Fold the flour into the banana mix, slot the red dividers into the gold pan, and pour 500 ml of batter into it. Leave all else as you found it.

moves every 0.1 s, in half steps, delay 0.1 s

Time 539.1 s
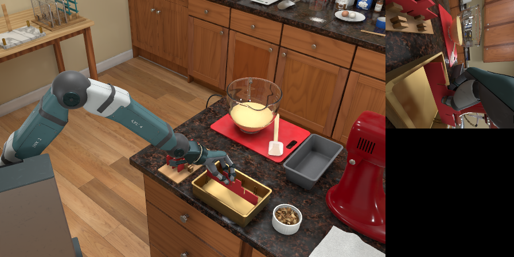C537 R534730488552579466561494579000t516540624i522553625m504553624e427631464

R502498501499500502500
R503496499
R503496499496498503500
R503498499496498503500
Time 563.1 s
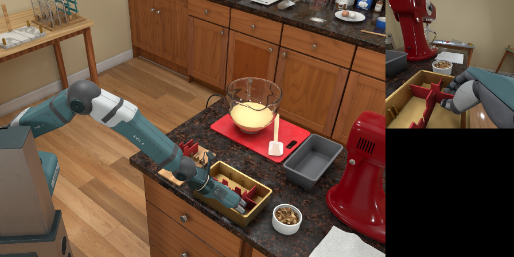C537 R543740471544581539568498427016t515533624i521562626m504565625e429646480

hold
hold
hold
Rm500499500
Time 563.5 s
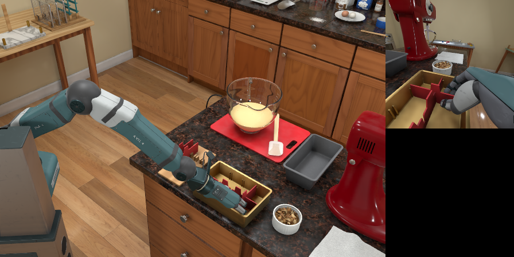C537 R543740471544581539568498427016t515533624i521562626m504566625e429646480

R499498502
R499488502m500498500
R500474500
R500458500m500498500
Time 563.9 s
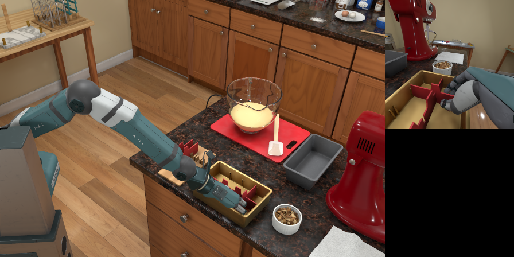C537 R543739471544581539568498427016t515532624i521562626m504565625e428646481

R500448500m500497500
R497438501
R493432501
R475448504499500502500
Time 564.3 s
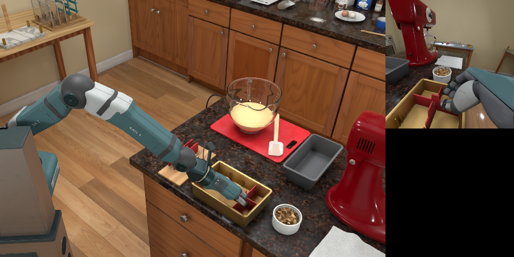C537 R542729471544581539568498427015t515532624i521562626m504562625e425641481

R453468506496498503500
R423484510495496502500
R399492512492494502500
R386496514492492502500
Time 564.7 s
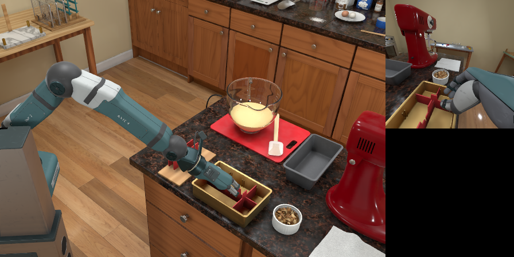C537 R533721472543582538569498428014t515532624i521562626m504561625e416632482

R385496513491492504500
R391496514491494504500
R401498513492494502500
R428500510
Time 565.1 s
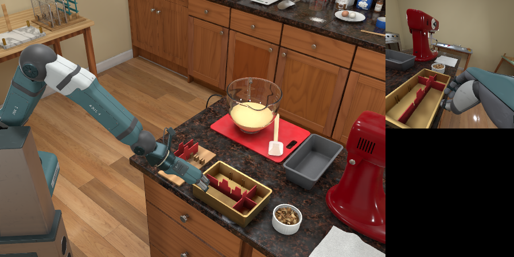C537 R506720475540585535573493432014t515532624i521562626m504561625e396619485

R457500508496498503500
R481500505498498503500
hold
hold
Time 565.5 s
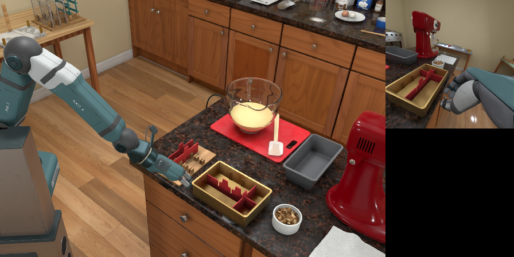C537 R498720476538586534574493434014t515532624i521562626m504561625e392617486

R500500500
hold
R500500500 B508500500
B521500501
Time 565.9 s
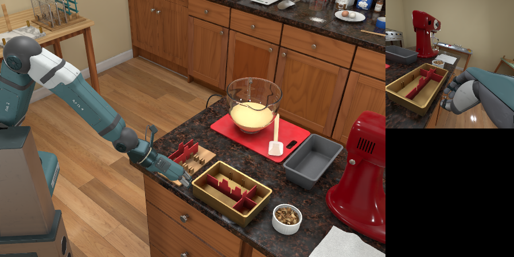C537 R498720476538586534575493434014t515532624i521562626m504561625e392617486

B536500502
B548500502
B556500502
B560500502
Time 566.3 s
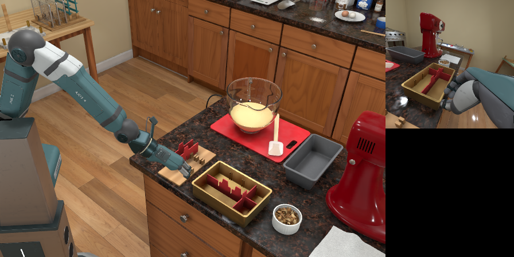C537 R497720490538586534575493434014t515532624i521562626m504561625e391618500

B560500503
B555500503
B546500503
B534500502
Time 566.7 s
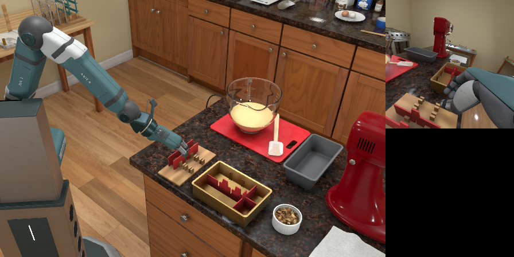C537 R494720516537586534576493435014t515532624i521562626m504561625e388618524

B519500501
hold
hold
hold
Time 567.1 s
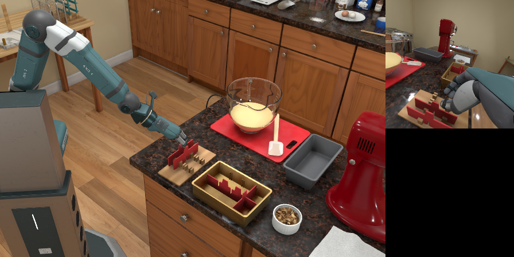C537 R493720526537586534576493435014t515532624i521562626m504561625e387618534

hold
R500512500
R501528498
R503542499
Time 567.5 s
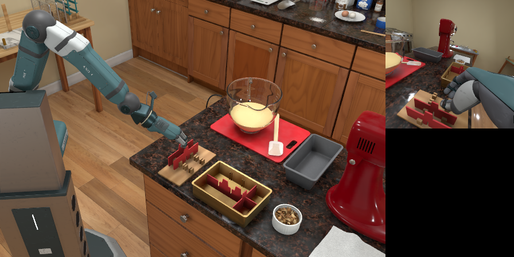C537 R493721526537586534576493435014t515532624i521562626m504561625e388618534

R502548501
R500544500
R501536498
R500532500
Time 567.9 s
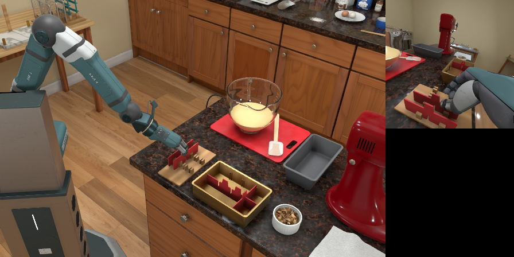C537 R494730526537586534576493435014t515532624i521562626m504561625e394621532

R501532498
R501530498
R501524498
R498514499
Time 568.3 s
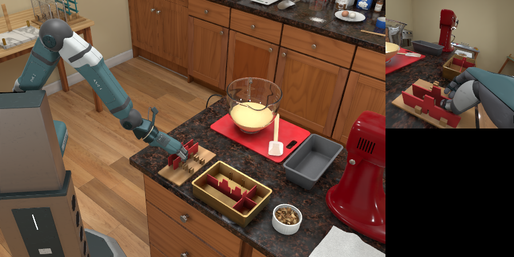C537 R494737525537586534576493435014t515532624i521562626m504561625e400624532

hold
hold
Rt498497501
Rt498502501i500494500m500495500
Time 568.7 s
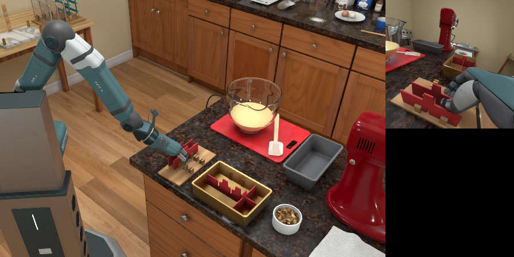C537 R494738525537586534576493435012t517534624i521562626m504561625e401624531

R497504501t499503501
R496504503t499504500i500494500m500495500
Rt499505500i500494500m500495500
Rt499505500i500494500m500495500
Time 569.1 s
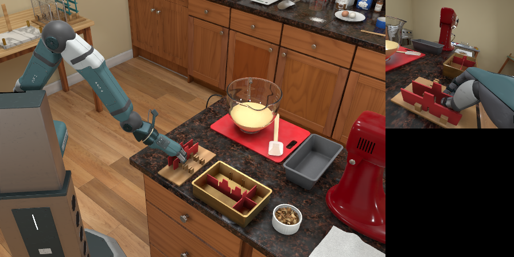C537 R494739525537586534576493435004t516537625i521556626m504557625e401625531

Rt500505500m500494500
Rt501504498i499497498m500498498
R499502502499500502500t501508496i499495497m500498497
Rt501512495i499493496m500497497
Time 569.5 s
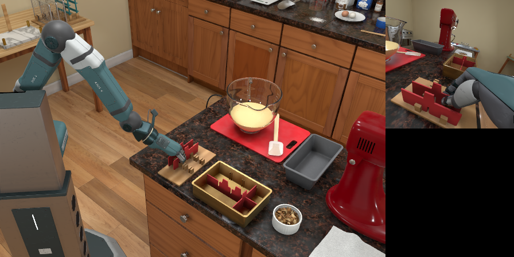C537 R494738525538586534576493435000t515539625i522553626m504555627e401624531

Rt501509496i500494497
R500500500500500500500t501507498i500495498
hold
hold
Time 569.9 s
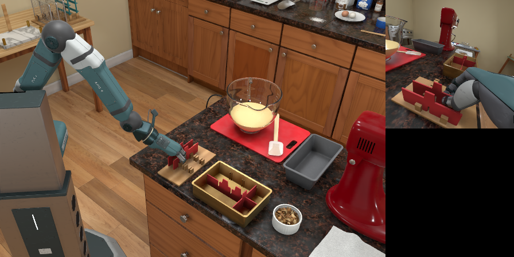C537 R494739526537587534576493435000t515540624i522553625m504556625e401624531

R497494501m500497499
R499490502
R500484500
R500480500
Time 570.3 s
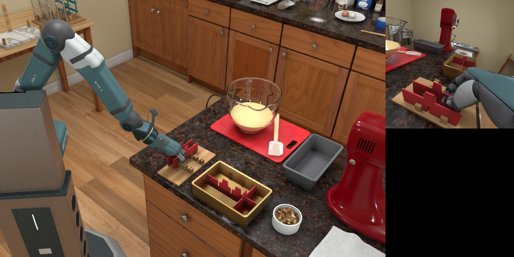C537 R493738526537587534576493435000t515540624i522553625m504555625e400624532

R500476500
R500470500
R500452500
R500434500
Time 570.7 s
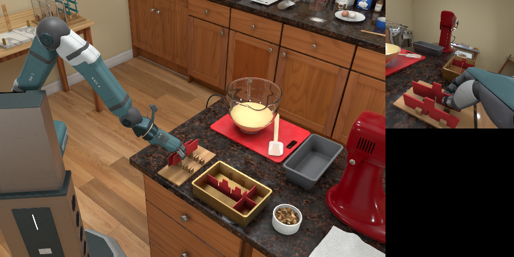C537 R493732525537587534576493435000t515540624i522553625m504554625e394621532

R504428500
R514438499
R539464496
R566484493
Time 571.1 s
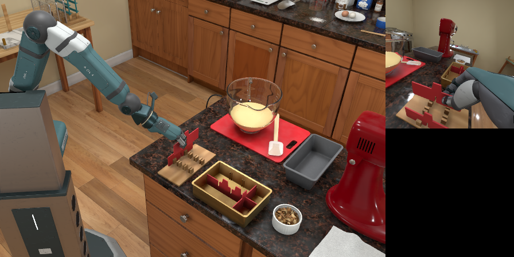C537 R494719525537586534576493435000t515540624i522553625m504554625e388618533

R593498490
R610500488
R611500487t501508497
R602500486t501509497i499494498m501497499
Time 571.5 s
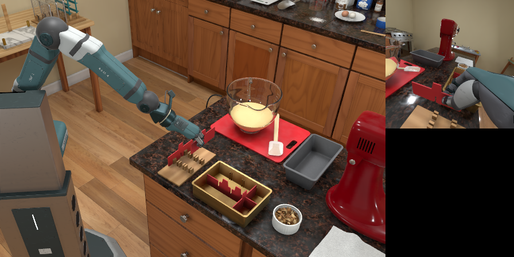C537 R512717523536587534576494436000t515540624i522553625m504554625e399623532

R575500489499500497500t501510497i499493498
R548500492
R521500496i499493497m500497498
Rt501506498i499495498m500498499
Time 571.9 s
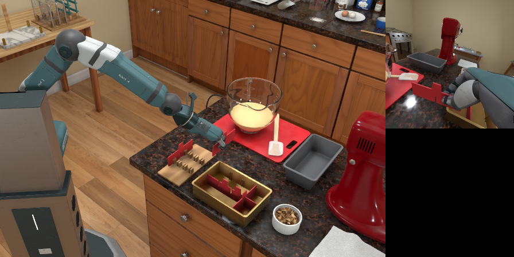C537 R529717521536587534576493436000t515540624i521553626m505554625e410631530

hold
hold
R499500502 B499500499
B492500498
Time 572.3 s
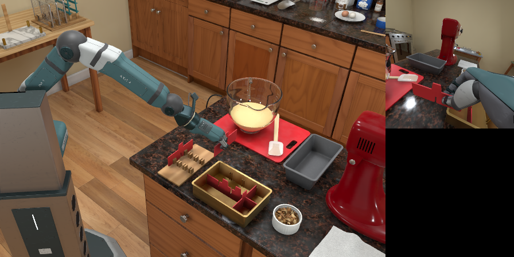C537 R530718521537586534576493436000t515540624i521554626m505555625e411632530

B477500497
B461500495
B450500493
B445500492
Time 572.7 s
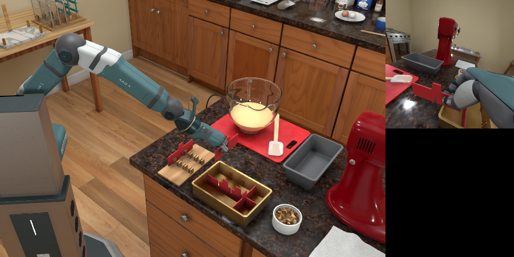C537 R530718511537586534576493435000t515540624i521554626m505555625e412632521

B445500492
B451500492
B462500494
B477500496
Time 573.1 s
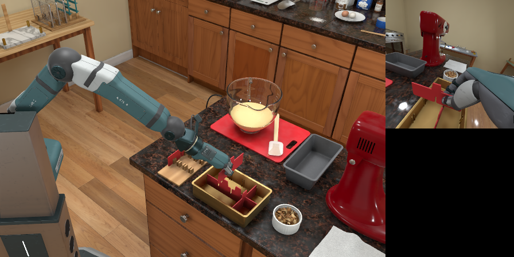C537 R532718484538586533574493433000t515540624i521554626m505555625e414632498

hold
hold
hold
hold
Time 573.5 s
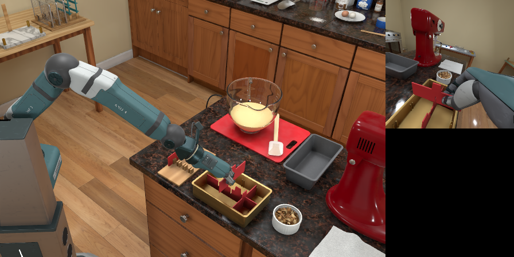C537 R533718478538586533574493433000t515540624i521554626m505555625e414632492

hold
hold
R500504504501502498500
R499510506504502497500
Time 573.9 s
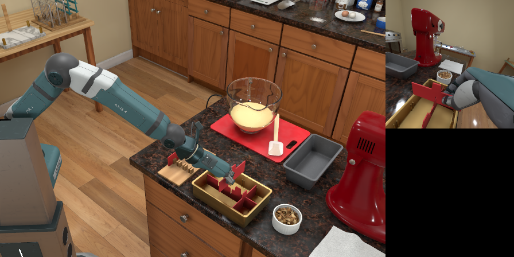C537 R533718478538586533574493433000t515540624i521554626m505555625e414632492

R500514509506504497500
R500518509506504497500
R499522506504502497500
R499526502
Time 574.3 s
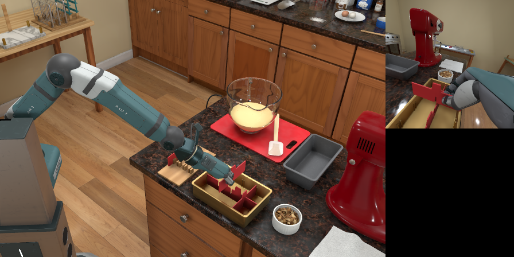C537 R533721480541584535572494431000t515540624i521554626m505555625e415633492

R500528500
R500528500
R500522500
R500518500
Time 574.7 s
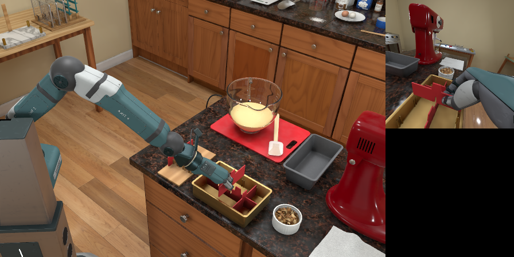C537 R533726480541584535572494431000t515540624i521554626m505555625e417634492

R500514500
R500510500
R500506500
hold
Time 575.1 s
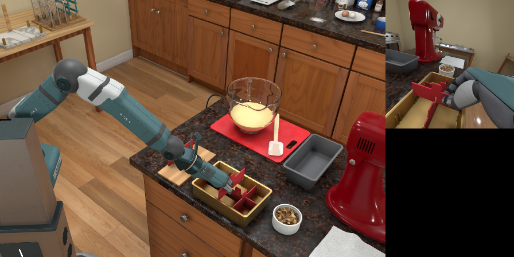C537 R533729480541584535572494431000t515540624i521554626m505555625e419636491

hold
hold
R498502499502502501500
R498504499
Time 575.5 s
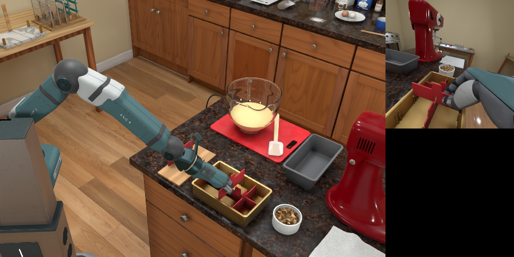C537 R533730480541584535572494431000t515540624i521554626m505555625e419636491

R501508498
R500510500
R500510500
R500508500
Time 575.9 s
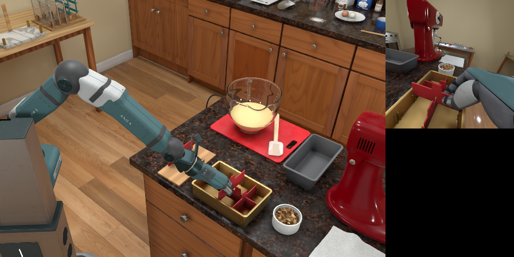C537 R533731480541584536571494430000t515540624i521554626m505555625e420637491

R500504500
hold
hold
R500506500
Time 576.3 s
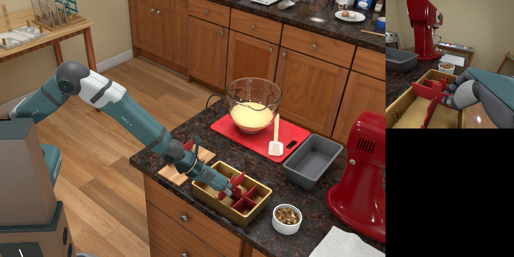C537 R533732480541584536571494430000t515540624i521554626m505555625e420637491

R500512500
R500518500502500501500
R499520502
R500522500
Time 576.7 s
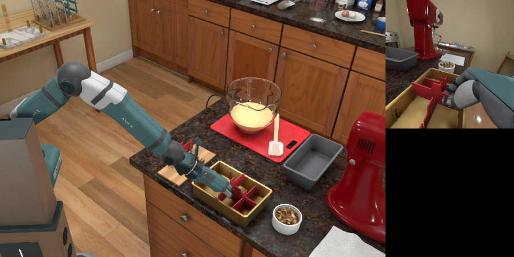C537 R533735480541584536571495430000t515540624i521554626m505555625e421639491

R500520500
R500518500500500500500
R498514499
R498508499
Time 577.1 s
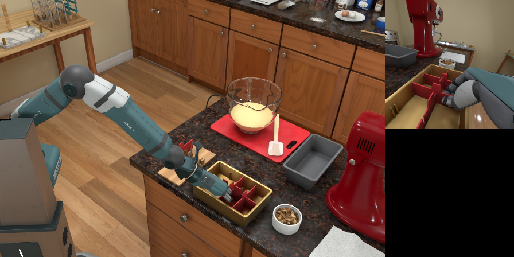C537 R533739480541584536571495430000t515540624i521553626m505555625e423641491

hold
hold
Rt501505499i500497499
Rt500502500i500499500m500499500
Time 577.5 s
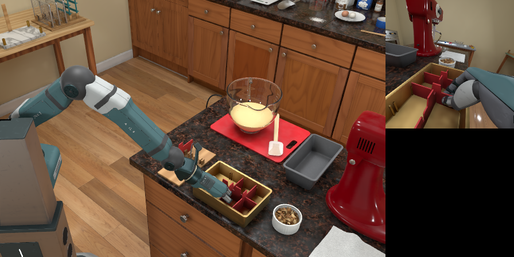C537 R532740480541584536571495430000t515540624i521553626m505555625e423641491

R500500500t500499500i500501500m500501500
Rt500497500i500503500m500503500
Rt500495500i500505500m500505500
Rt500493500i500508500m500507500
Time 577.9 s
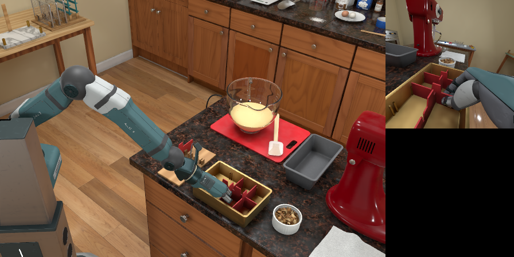C537 R532740480541584536571495430002t515538625i521555626m505556625e423641491

Rt500495500i500505500m500504500
hold
hold
hold
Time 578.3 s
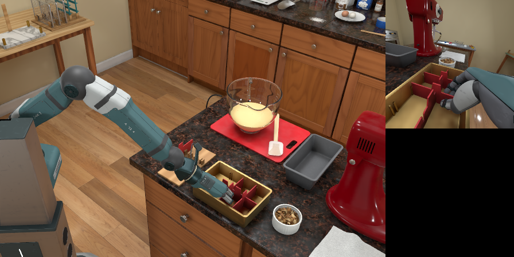C537 R533740480541584536571495430014t515532625i521561626m504561625e423641491

hold
hold
R500484500
R500468500
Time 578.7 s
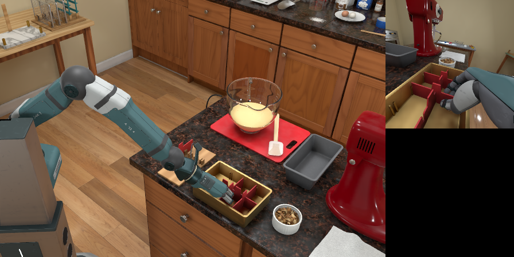C537 R533740480541584536571495430014t515532625i521561626m504561625e423640491

R500452500
R499442502
R495434502
R485432503
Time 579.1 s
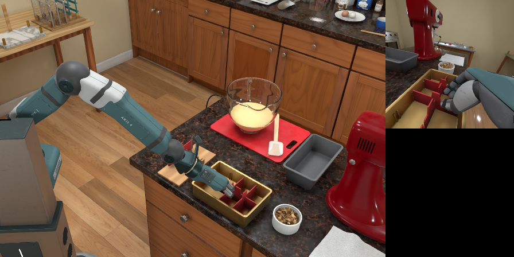C537 R533731480541584536571495430014t515532625i521561626m504561625e419637491

R456452505499498502500
R425478511497498501500
R395492515497498501500
R380496517496496503500
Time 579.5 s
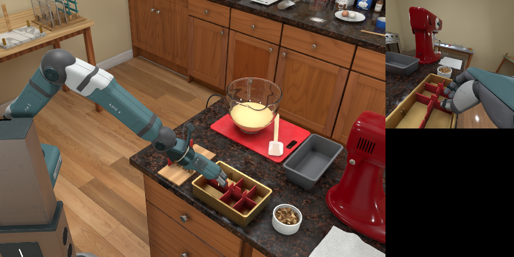C537 R521721481541584535572494431014t515532625i521561626m504561625e406625494

R376496517495496502500
R385498518496496503500
R414498514498498503500
R446500511498498503500
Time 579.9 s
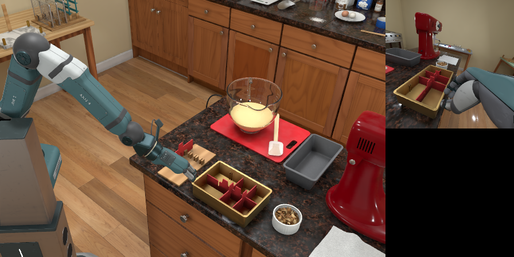C537 R499720484540585533573493432014t515532625i521561626m504561625e392618496

R475502507
hold
R499500502
hold
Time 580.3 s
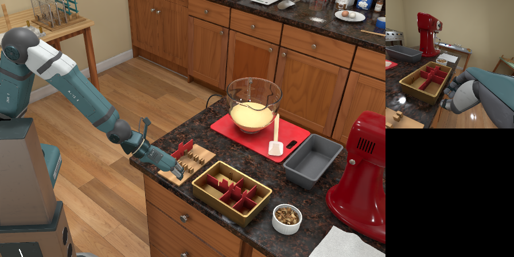C537 R492720486538586533574493433014t515532625i521561626m504561625e387616497

hold
B508500500
B522500502
B538500505
